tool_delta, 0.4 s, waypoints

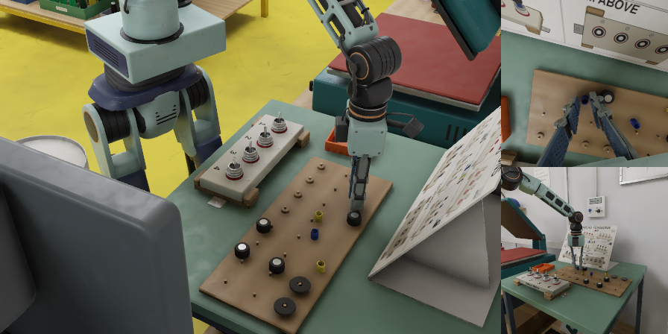R 191 730 868, 0 100 0, -5 0 -100, 22. Base. Camera 771, -1 61 79, 100 1 0

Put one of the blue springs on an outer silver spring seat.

R500500500500500500486 B501500500
